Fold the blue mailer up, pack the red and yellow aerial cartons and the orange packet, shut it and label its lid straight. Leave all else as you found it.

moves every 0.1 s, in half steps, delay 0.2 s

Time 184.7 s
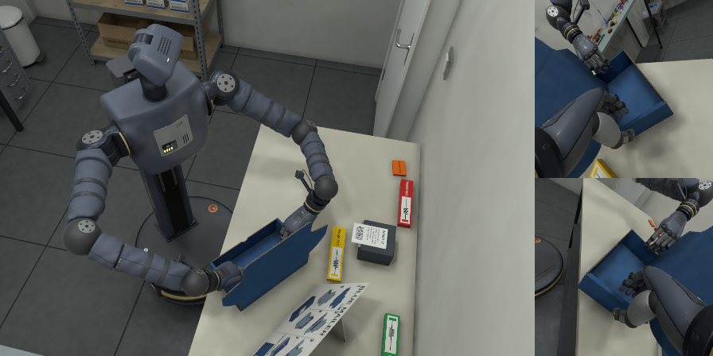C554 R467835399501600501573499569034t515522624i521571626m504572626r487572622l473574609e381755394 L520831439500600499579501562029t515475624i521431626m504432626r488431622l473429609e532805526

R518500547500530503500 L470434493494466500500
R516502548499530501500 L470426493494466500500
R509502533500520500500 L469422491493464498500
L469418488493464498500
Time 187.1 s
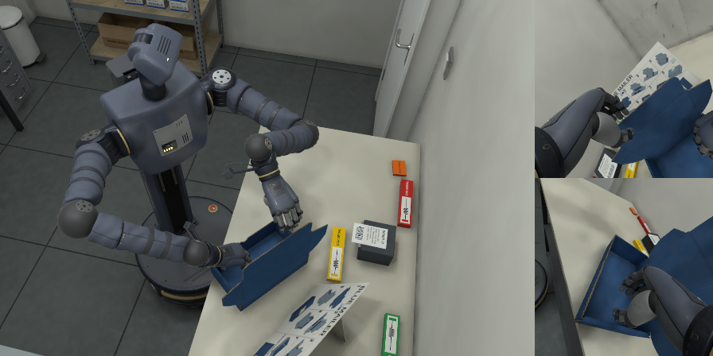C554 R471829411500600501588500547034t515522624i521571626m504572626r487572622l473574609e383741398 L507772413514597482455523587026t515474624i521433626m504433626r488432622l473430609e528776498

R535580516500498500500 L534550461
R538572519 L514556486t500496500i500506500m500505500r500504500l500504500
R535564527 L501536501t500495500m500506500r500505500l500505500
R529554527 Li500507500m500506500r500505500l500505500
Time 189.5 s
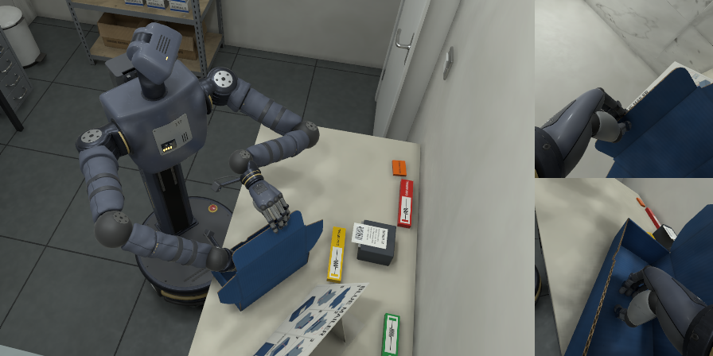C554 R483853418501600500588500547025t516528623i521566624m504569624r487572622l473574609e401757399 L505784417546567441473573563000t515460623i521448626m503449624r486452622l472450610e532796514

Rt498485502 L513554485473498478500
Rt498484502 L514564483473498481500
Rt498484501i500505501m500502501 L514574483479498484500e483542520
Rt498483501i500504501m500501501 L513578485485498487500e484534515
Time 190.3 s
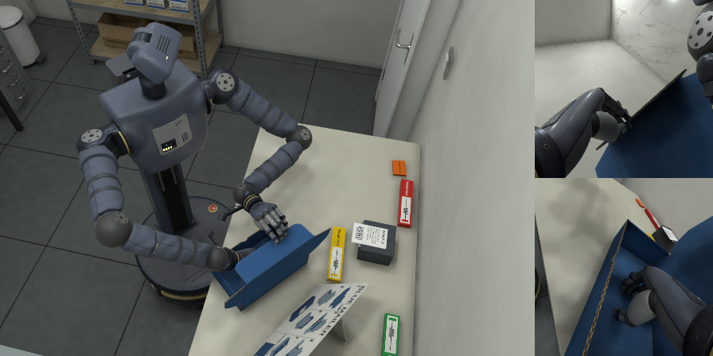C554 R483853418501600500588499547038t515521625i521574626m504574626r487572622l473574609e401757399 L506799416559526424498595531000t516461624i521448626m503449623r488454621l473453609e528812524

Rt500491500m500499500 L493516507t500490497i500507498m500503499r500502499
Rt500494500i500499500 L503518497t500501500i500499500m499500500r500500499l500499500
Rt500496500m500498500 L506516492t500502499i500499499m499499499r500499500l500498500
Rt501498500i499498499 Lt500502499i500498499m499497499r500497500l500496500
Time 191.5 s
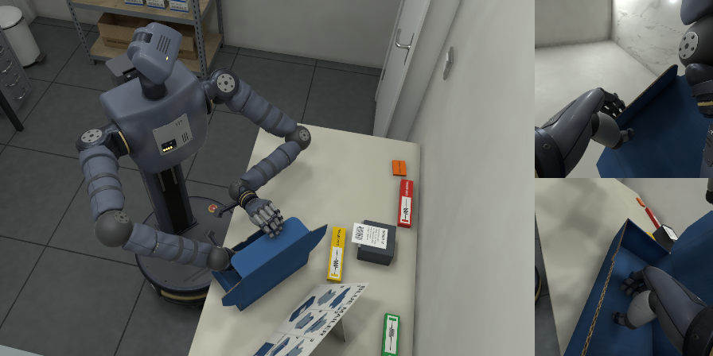C554 R483853418500600500588500547040t514517625i521574625m504570625r487572622l473574609e401757399 L503801420559527424497595532034t515475624i521425624m503429625r488431621l472430609e527814526

Rt501508500i500495500 L474464531i500505501m501502500e507492499
Rt502509499 L477466528i500505501m500502500
Rt502510499i500494500 L487480515i500505500m499502500
L499494501i500503500
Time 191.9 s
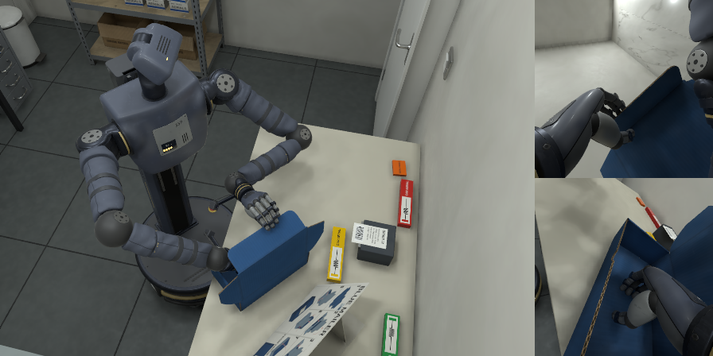C554 R483853418500600500588500547040t515517625i521574625m504572625r487572622l473574609e401757399 L499796424559528424497595532034t515476624i521426624m505428625r488430622l472428609e528813526

Rt502511499i500493499
Rt501512499i500493499 Li500499500
Rt501513498
Rt501513498
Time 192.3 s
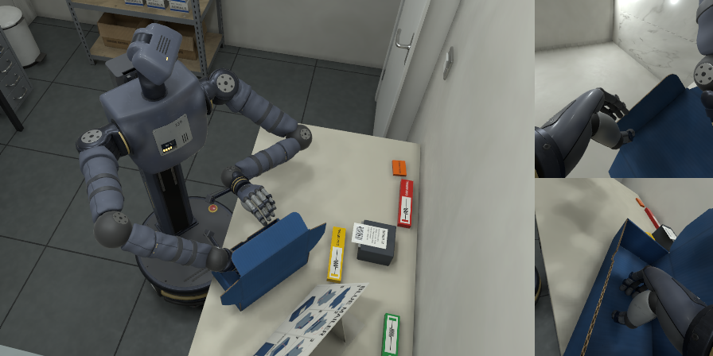C554 R483853418501600500588500547040t515518625i521574626m504572625r487572622l473574609e401757399 L496792428559528424497595532030t515476624i521431625m504430625r488430622l472428609e528813526

L506504494
Rt501513498 L507506493
Rt501514498i500498500 L507506493
hold
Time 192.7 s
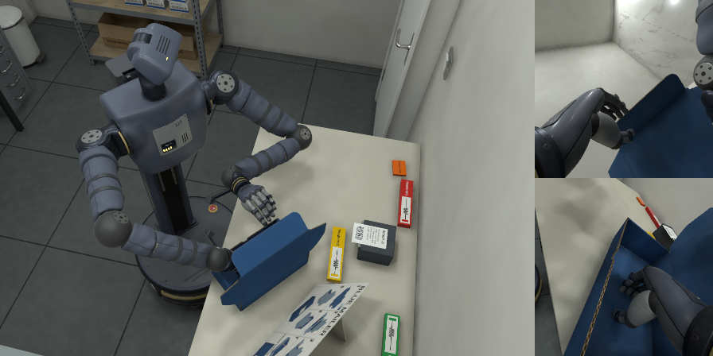C554 R483853418500600500588500547036t515519625i521569625m504572625r487572622l473574609e401757399 L497792427559528424497595532031t515476624i521431625m504431625r488430622l472428609e528813526

Rt501515498i500499500
hold
Rt501516498
Rt501516497i500499500 Le491514506
Ri500499500 Le479536515
Rt501515497 Le469548519
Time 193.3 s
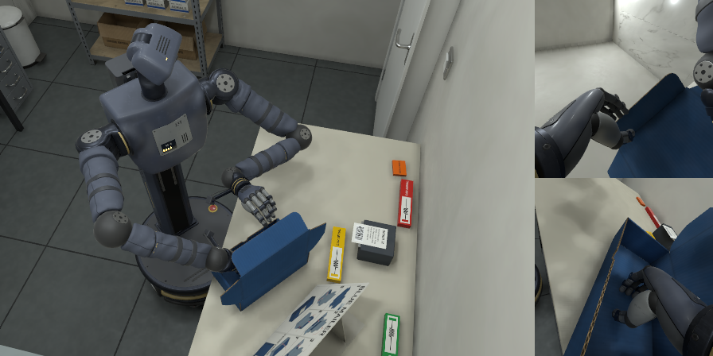C554 R482853417500600500588500547036t515520625i521570625m504572625r487572622l473574609e401757399 L497793427559528424497595532031t515476624i521430625m504431625r488430622l472428609e528813526

R496528501i500501500 Le464550521
Rt501503499i500503501m500501501 Le462550518
Rt500499500i500504501 Lt500501500i500498500m500498500r500498500l500498500e459550518
Rt500497501i500505501 L527492502501510499500t500510500i500490500m500490500r500490500l501491500e495512541
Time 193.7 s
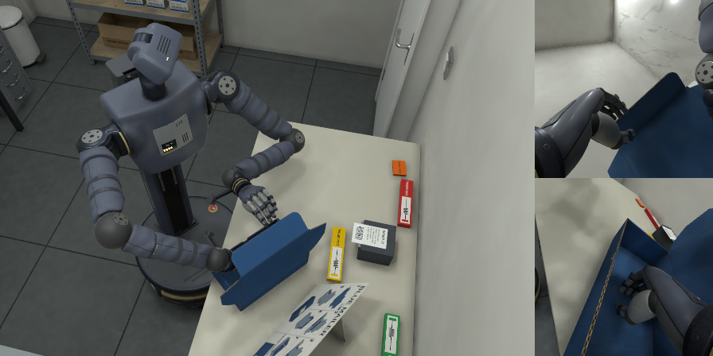C554 R483853418501600500588499547020t516534622i521567624m504570624r487572622l473574609e400758398 L497793427559528424497595532031t515476624i521430625m504431625r488430622l472428609e522822529

Rt500494502i500506502 L566478511504524499500t500518500i500482500m500482500r500483500l500482500e553452577
Rt500492502i500506502m500501502 L586472522506534500500t500524500i500477500m500479500r500477500l500479497e579412604
Rt500489503i500507502 L582474529507538504500t500520500i500483500m500480500r500482500l500484496
Rt500487503i500508502m500502502 L569482534510538507500i500489500r500488499l500491496
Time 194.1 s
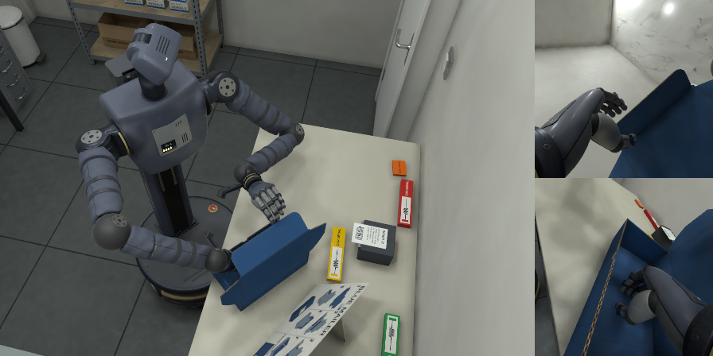C554 R483853418502600501588498547020t516534622i521567624m504571624r487572622l473574609e400758398 L505789429550529419502594534058t515489625i521416625m504417625r488416622l472413610e522823539

Rt500486503i500510502m500503502 L557492536513534510500t500505500
Rt499484503i500511502m500504502 L549506536515532513500
Rt499483503 L546514536515532513500
Rt500482503i500510502 L550520532517532514500
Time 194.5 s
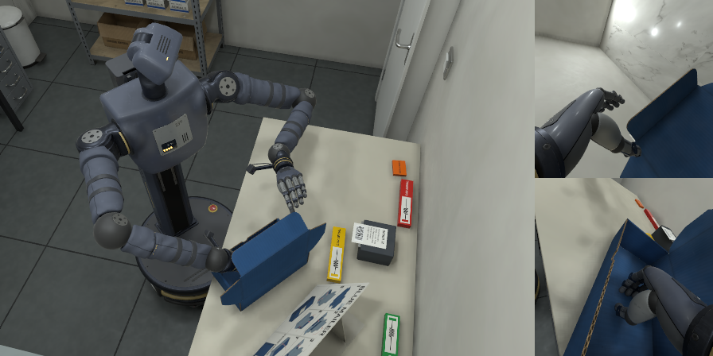C554 R483853418502600500588498547023t516531623i521568625m504570625r487572622l473574609e400758398 L518786437525538411506591540090t515506625i521401625m504401625r488401621l472402606e533803562

Rt500482502m500504502 L555526525521532513500
Rt500483501m500504501 L565530512523532509500
Rt500484501 L574528498523532506500e506508480
Ri500505500 L581524480523530503500e516510448
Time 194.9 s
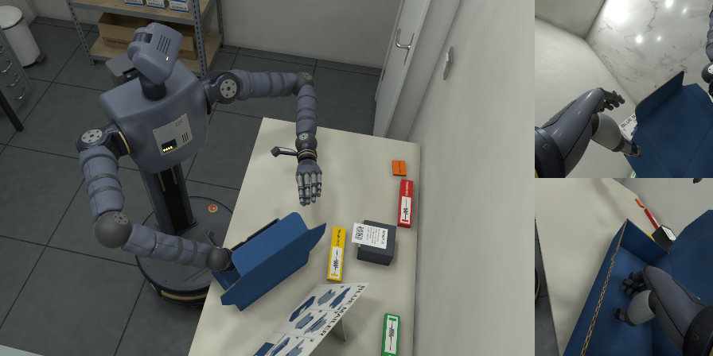C554 R483853418501600500588499547034t515523625i521573626m504571626r487572622l473574609e400757399 L528791444500551414509586551090t515506625i521401625m504401625r488400621l472401605e532795575

Rm499502500 L584522463523530503500
Rt501492500i500504500 L576522446523532506500
Ri500502500 L562520432521532510500
Rt501496500m500501500 L542518426520530514500
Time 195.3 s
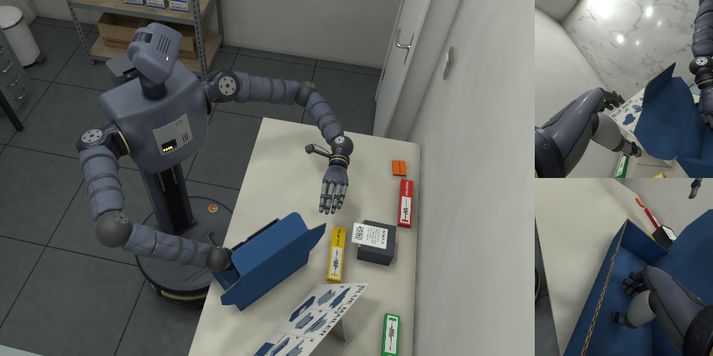C554 R483853418501600500588500547042t514516625i521575626m504573626r487572622l473574609e401757399 L544796440479564426519577561090t515506625i521401625m504401625r488400621l472401605e535797565

Rt501499500i500501500 L524520427517528517500
Rt501500501 L512516446511520514500
Rt501502501 L506508475
Rt501503501i500499501
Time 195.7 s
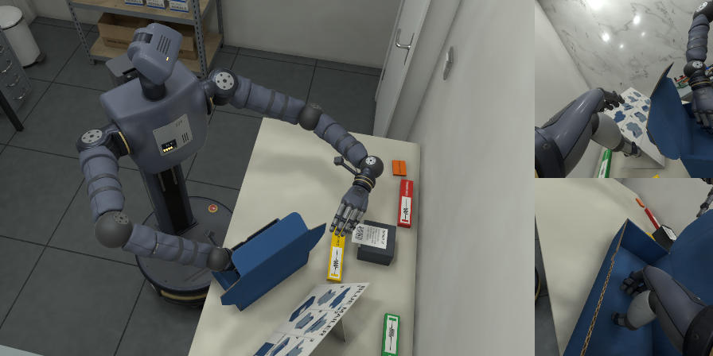C554 R483853418501600500588499547044t515515624i521575625m504573625r487572622l473574609e401757399 L551799426456568441525572565090t515506625i521401625m504401625r488400621l472401605e538796535

Rt501504501i500498501m500499500
Rt502505500i500497500 L503506497500500500500
Rt502506500i501497500m500498500
R496526499t502507500i500496500 L500506492
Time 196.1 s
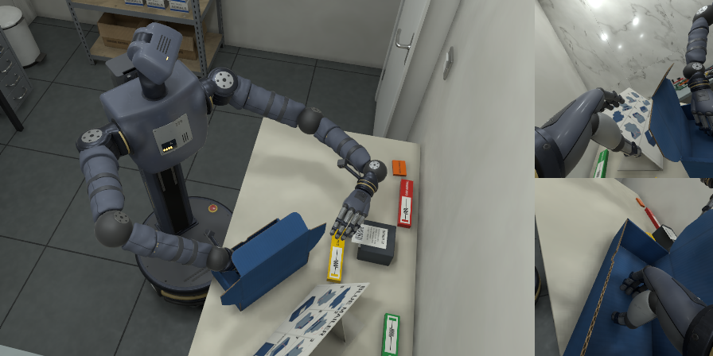C554 R483853418501600500588500547043t515516625i521575626m504573626r487572622l473574609e401757399 L551799425455568443525571565090t515506625i521401625m504401625r488400621l472401605e537795529

R511506500500492506500t502508500i500494500 L486508486
R531490503501486510500t501509499i500494499 L471512478
R558488505503480514500t500504499i500496499 L465514475
R568496507503476514500t499500500i500500499e566552528 L463510485
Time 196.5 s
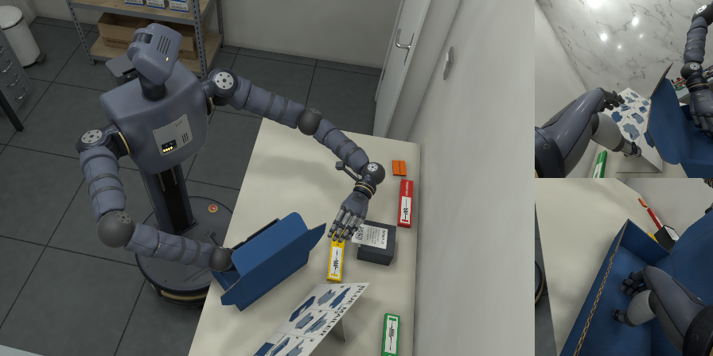C554 R485852418497600500586502551034t516522625i521571626m504571625r487572622l473574609e402757399 L548801423455568443526571565090t515506625i521401625m504401625r488400621l472401605e537796529

R545518506501484510500t499498500i500502500e546564519 L459506512499500499500
R517532500e517552506 L454502536496500499500
R501526496e504530501 L447498540494500497500
R497526494499500501500i499505502m500506503e501516501 L443498530
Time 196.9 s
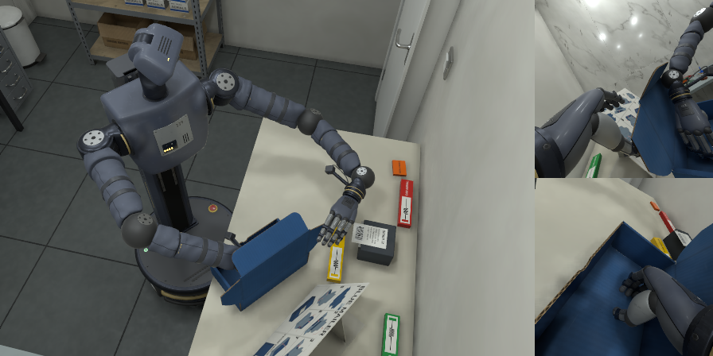C554 R496853419489599501579508561031t516524625i521570625m504569624r487572622l473574609e414766404 L542802422455569443526571565090t515506625i521401625m504401625r488400621l472401605e536798532

Rm500507503r501502500e501510501 L443498513499500499500
R496524493i499507502m500508503r501503500 L441498499t505499500
Ri499508502m500510503 L442496481
Ri499509502m500511503r500502500 L450494465t506496501
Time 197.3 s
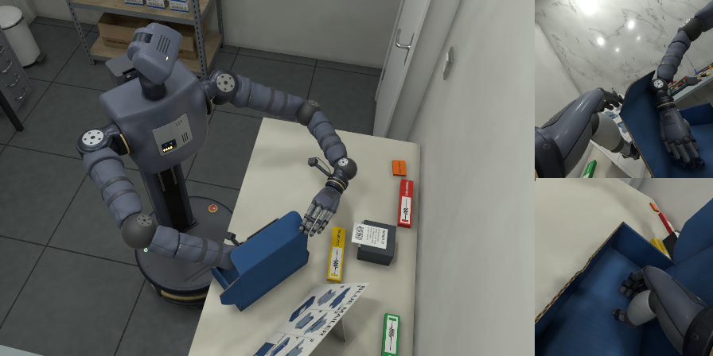C554 R496853420490600501579507561029t515523625i521566624m504566623r488571621l473574609e414769404 L527801429457568440528573563092t511508624i521401625m504401625r488400621l472401605e536801544

Ri499510502m500511504 L464496454503500503500t506495502
Ri499510502m500512504r499500500 L492502457507500504500t505494502
Ri499511502m500512504r500499500 L540516484514502506500t505493502
Rm500512504r500499500 L582532512520502506500t503493501
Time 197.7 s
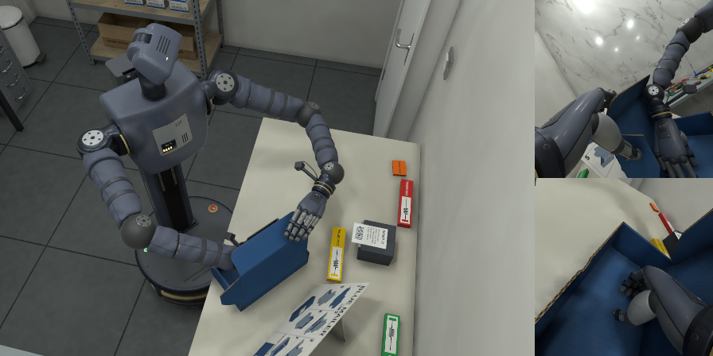C554 R496853420490600501579507562030t515523625i521568625m504568624r488573621l473574609e413769404 L518800424457568441527572563094t514510623i521401625m504401625r488400621l472401605e537800542

Ri499511502m500512504 L600542528523500506500
Rm499512504 L594538528523500506500t499498500
Ri499510502m499513504 L559522515t497503500
Ri500510501 L521508502
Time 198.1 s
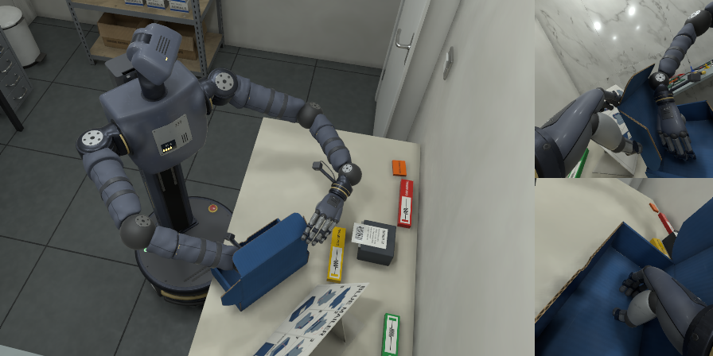C554 R496853419491600501579506561032t515523624i521570625m504570624r488572621l473574609e413769404 L533806426453574452525563573086t519502625i521401625m504401625r488400621l472401605e538797538

Ri500509501 Lt497503500
hold
R493522498496500504500i500506501 L507498502504502499500t499496500i500505500m500505500r500506500l500505502
R486500508490500501500m499509504e483482491 L519472526510508490500t500490500i500512500m500512500r500513500l500511504
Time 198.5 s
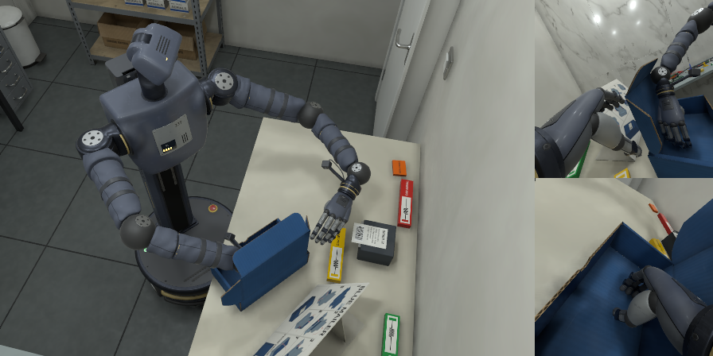C554 R496852419491600501579506561036t515523624i520574626m504573625r488572621l473574609e413769404 L537807428452575455525561575090t515506625i521401625m504401625r488400621l472401605e538796537

R476476518485500496500e470450487 L526446550516512482500t500491499i500511500m500512500r500513500l500512503
R464460526478500488500i501499499m500505502e469418491 L512436567520514478500t500492499i500511500m500512500r500512500l500512501
R457448525476500484500i501494499m501495499e470396501 L489442575522516476500t500491500i500512500m500512500r500512500
R452430513485500487500i500493499m501491497e459398504 L466458574520516475500t500489500i500511500m500512500r500512500l499504498
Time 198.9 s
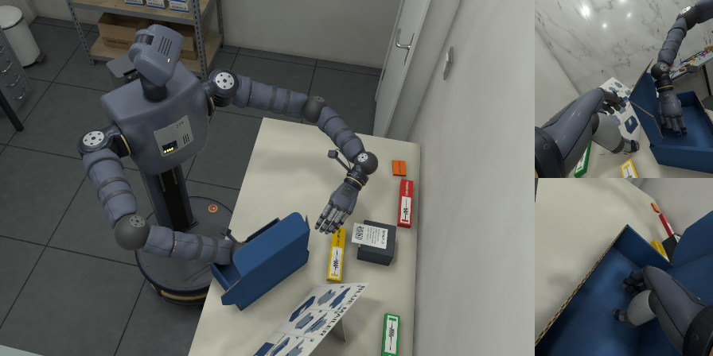C554 R493849421495600493579509561043t515523624i520579627m503581629r488572621l473574609e410764402 L542800435457583465534552578069t515496625i521413625m504412625r488414621l473416611e540790539

R452416494492500491500t500494500i500501499m501498497r500506500l500506500e439416498 L447480566519514473500t500489500i500510500m500510500r500505500l499505499
R448416475499504490500t500485500i500512500m500510498r500514500l500515500e414446486 L431506550519514473500t500490500i500505500m500505500r500505500l500503500
R441424462506506486500t500478500i500521500m500519500r500517501l500517498e391476477 L422524531517514472500t500497500i500503500l500503500
R434436450513508479500t500478500i500521500m500521500r500520500l500516496 L418540513517512472500t501483497i500511498m500506499
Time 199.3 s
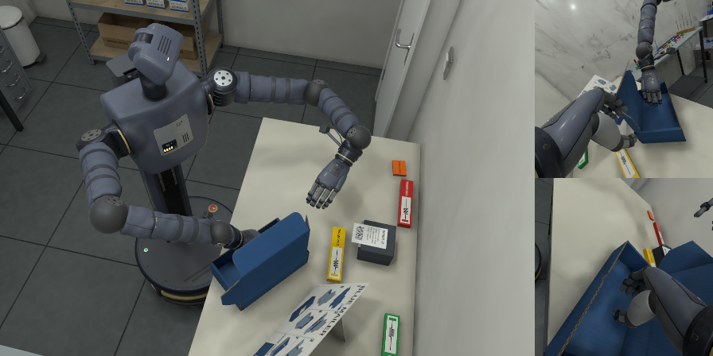C554 R484834422504598482580508560041t515519625i521575625m504576626r488576621l472578610e400743402 L534794452471594482551531580042t515484625i521426626m504427625r488425621l472424609e542780549

R430446442517512475500r500514500l500510496 L419550497516512471500t500497500i500502500m500501500
R427450437520512475500r500508499l500506497 L427558482515512469500t501485497i500507499m500504499
R429446435520510472500l500503499 L434564472515512469500t500505501i500495501m500498500
R430444434522510471500 L441566462513512470500
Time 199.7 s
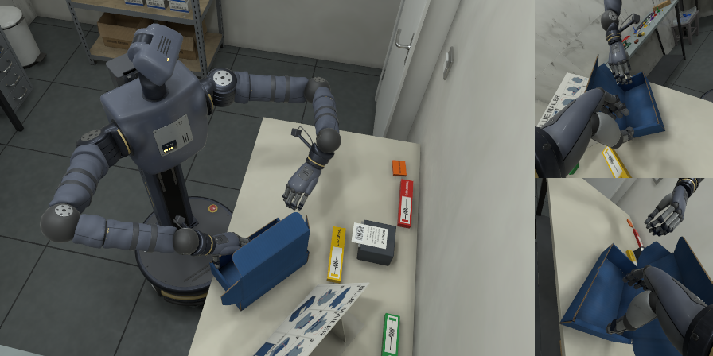C554 R472821413517598489584491554087t515496625i521598626m504598626r488597622l472597606e373744396 L519802455489599494562511578026t515473623i521434625m504431625r488428621l472426609e542778550

R436442431523510472500 L448564455510514470500
R452442424524508473500 L454560450509514469500
R474446419526508475500 L458558446509514469500
R501458412527510476500 L463554441509514469500
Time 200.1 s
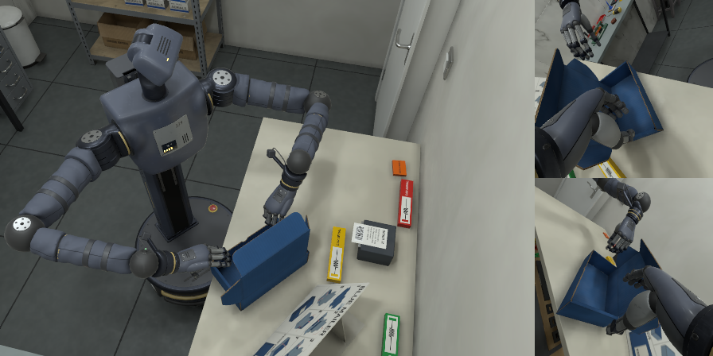C554 R457808399538593503583465544090t515494625i521599626m504599626r488599621l472599605e344759398 L507816447512599504569488571032t515476624i521429626m504429625r488428621l472426609e542779535

R525470408527512479500 L470546446506512472500
R547484410529512481500 L483526469503508483500
R561496419529512481500 L496508490
R577510439527512482500
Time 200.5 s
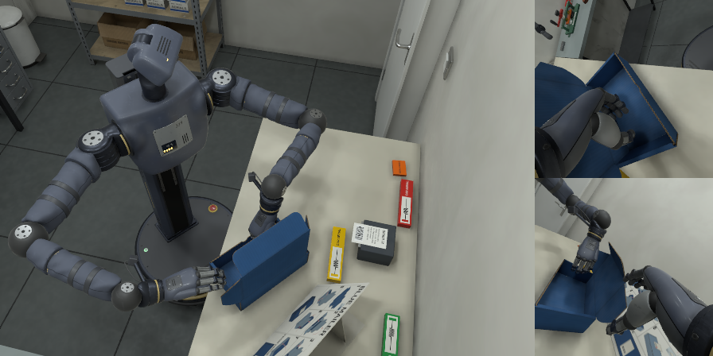C554 R458798378556581518576441527090t515494625i521599626m504600626r488600621l472600605e343767397 L499828434537593509571466562033t515477624i521429626m504429625r488428621l472426609e536780515

R580518456524510485500
R550516477516506490500
R516508493506502497500
hold
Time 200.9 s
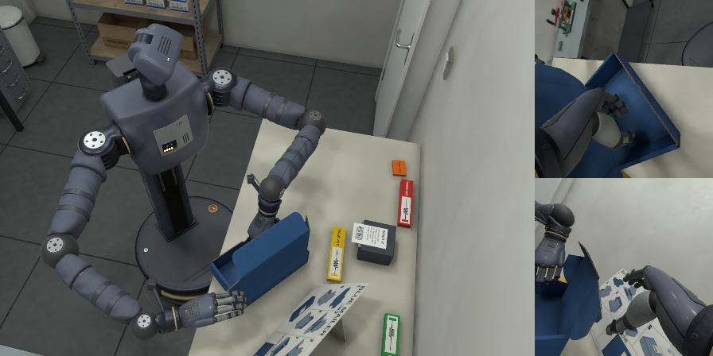C554 R474799366567568529569429509090t515494625i521599626m504600626r488600621l472600605e361775393 L499828434537592508571466562034t515477624i521429626m504429625r488428621l472426609e536781513

hold
hold
R503500500
L500500503
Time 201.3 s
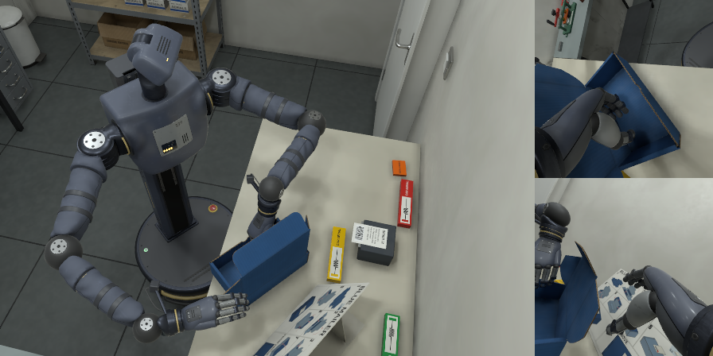C554 R474800366567568530569428508090t515494625i521599626m504600626r488600621l472600605e363777393 L499828434537592508571466562034t515477624i521429626m504429625r488428621l472426609e536781513

R501500499
L499498504
L499500501
hold
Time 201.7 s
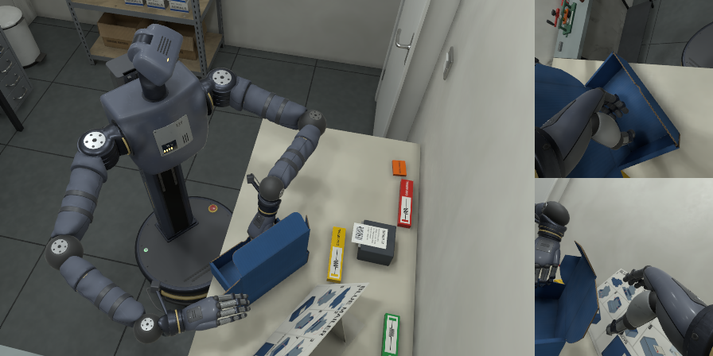C554 R475800366567568530569428508090t515494625i521599626m504600626r488600621l472600605e364777393 L499828434537592508571466562034t515477624i521429626m504429625r488428621l472426609e536781513

hold
R508504509 L489540486501500501500
R517506517 L479580470504500504500
R521508522 L479588462510500507500
R521508519 L491574456514498509500
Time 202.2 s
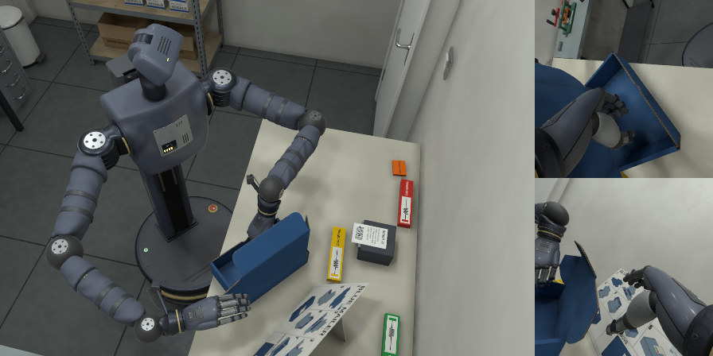C554 R475800366567568529569428508090t515494625i521599626m504600626r488600621l472600605e364777393 L498831433537593508571466562034t515477624i521429626m504429625r488428621l472426609e535782512

R520508520 L503554455520500514500
R515506524 L512540455522500517500
R498502538499500499500 L512538469515500513500
R478500552496498499500 L507542485507500507500
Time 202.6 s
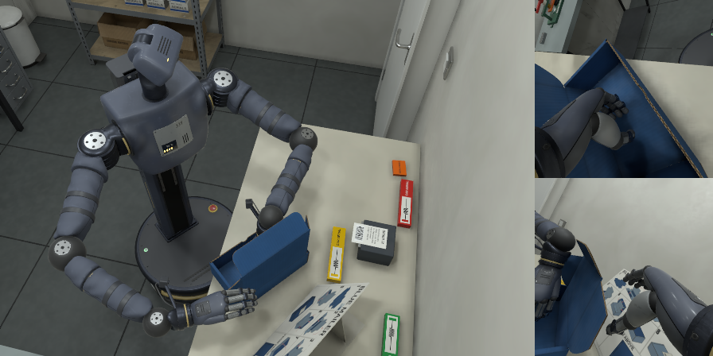C554 R479802370567568529569428508090t515494625i521599626m504600626r488600621l472600605e365778393 L495846426531593517572465559034t515477624i521429626m504429625r488428621l472426609e527790501

R472498560494500497500 L506530497
R482498562497500497500 Li500493501m500495502
R501498558 L510524502i500491502m500493503r500496501
R515496558500500500500 Li499490502m499492503
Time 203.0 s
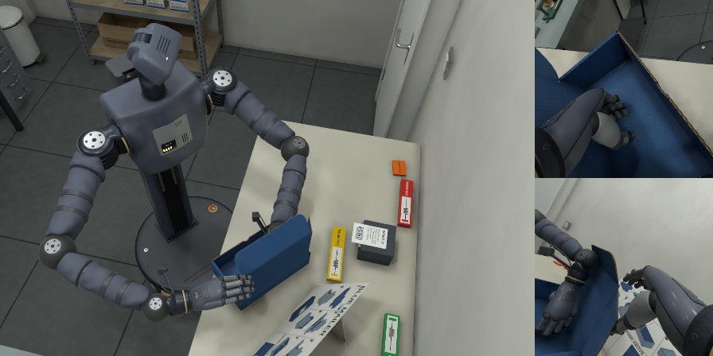C554 R477802379568568528568428510090t514495625i521599626m504600626r488600621l472600605e358778394 L496852420522594526576467556028t515477624i521435624m504434623r488431621l472426609e522793495

R532494556t506500500 Li499488503m499490504r499494502
R546496550 Li499486503m499489505
R556500535503496503500t507504501i503496501 Li500485503m499487505r499493502
R551506512503496506500i503495501 Li500483503m499486505r499492502
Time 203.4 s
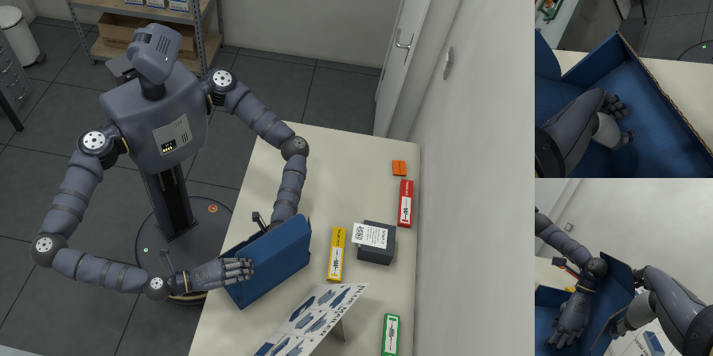C554 R478800393570567526567427509095t512491624i518603624m504600626r488600621l472600605e354778395 L496852420522594525576467556027t515477624i521436623m504435623r488432620l472426609e522793495

R513520470507496513500t505506501i504495501 Li500482503m499485505r499491502
R471532433510498519500i503496501e503474497 Li500482503m499485505
R449542410511498523500t501504501i502495502e496472499 Li500482502m500485504r500494502
R448540412510498521500t499502501i501494502 Li501483502
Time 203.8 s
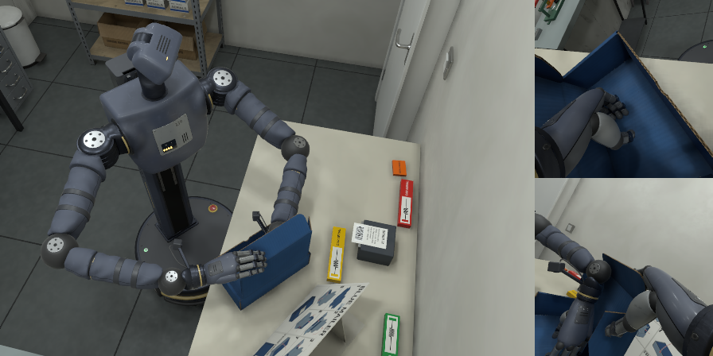C554 R485800397567568529569428509093t516492624i520601625m504600626r488600621l472600605e361776393 L496852420522594524576467556029t515477624i521434624m504433624r487429621l472426609e522793495

R470526443507498513500t497499501 Li501483502m500486504
Rt496498500i499499500 Li501483501m499486503r500497501
Ri499502499 Li501483501
Ri499503499 Li501483501m499486503
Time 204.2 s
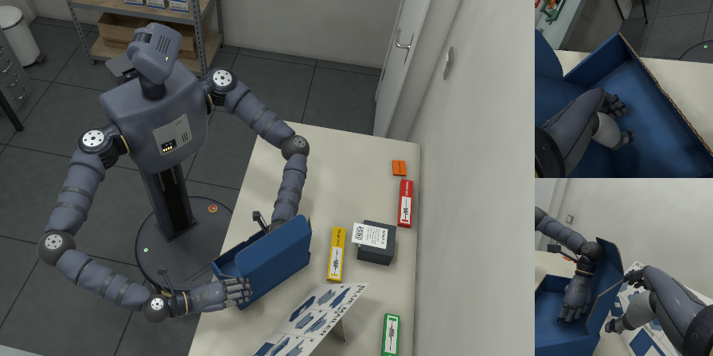C554 R474807380556575536579439505087t518496625i523596626m504600626r488600621l472600605e361772393 L497851419522594524576468556032t515477624i521430625m504430625r487426622l472426609e522792495

Li501483501r500499500
Ri499501500
R503504492
R504506490 Lr500501500
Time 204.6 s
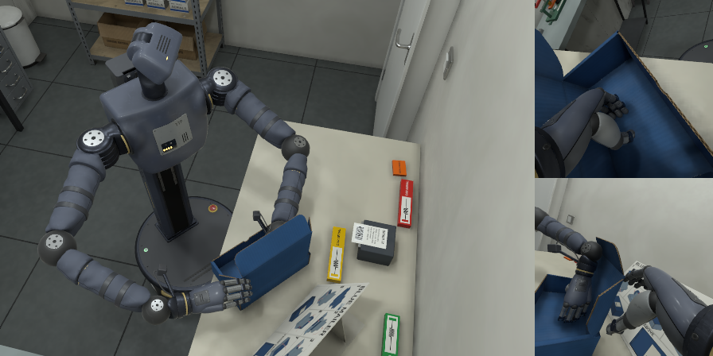C554 R474807380556575536579439505090t515495625i522599625m504600626r488600621l472600605e361772393 L497851420522595524576468556033t515477624i521430625m504429625r487426622l472426609e523792495

R504506490 Lm499486504
Li502482502
Lr500501500
Lr500501500
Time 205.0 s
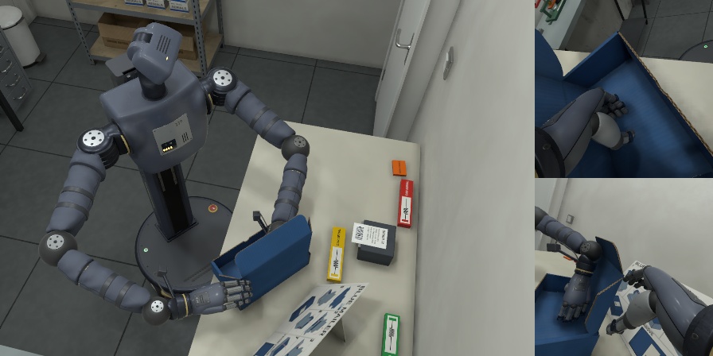C554 R475807379556575536579439505090t515495625i521599626m504600626r488600621l472600605e362773393 L497851420522595524576468556033t515478624i521430625m504429625r487426622l472426609e522792495

Li502482501r500501500
R500504483 L501530496
R496504470 L500530486
R493504462 L498528475i502481501m499485504
R492506460 L496526473i501481501
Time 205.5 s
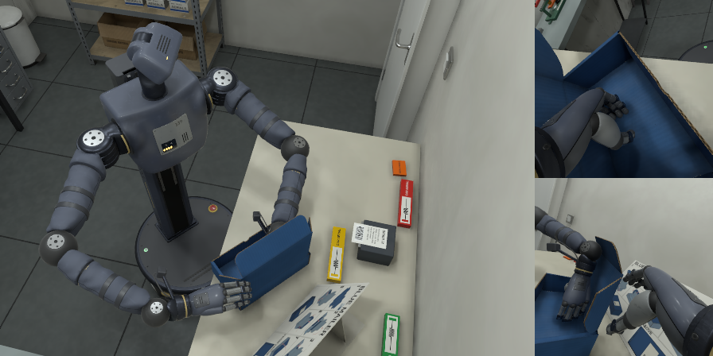C554 R474807378556575536579439505090t515495625i521599626m504600626r488600621l472600605e362773393 L497851419522594524576468556033t515478624i521430625m504430625r488428622l472426609e522792495

R496506470 L496510490500502494500i500480501m499484504
L496486515493504490500
L492472535485504484500
L489466544479502481500t500506500i500491499m500488499r500494500l500494500
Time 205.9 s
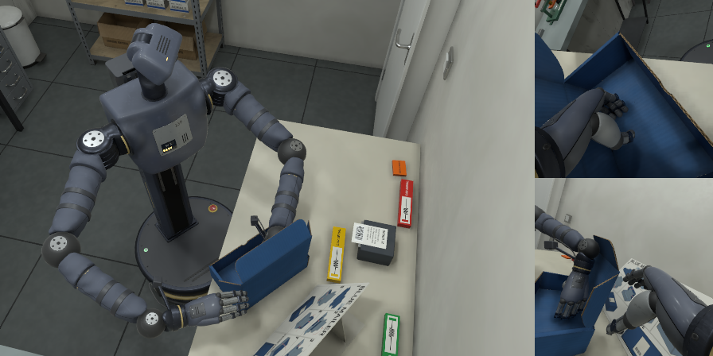C554 R472808372556575536579439505090t515495625i521599626m504600626r488600621l472600605e363773393 L495850415524594523576467556040t515478624i522421626m503424627r487428622l472426609e519791491

L495448547482500484500t500515500i499499499m501494497r500487500l500485500
L506430544487500490500t500519500i499498499m501494497r500485500l501484499
L519420540493500496500m501498498r500486499
L526420539497500497500i500499500m500499499l500495498
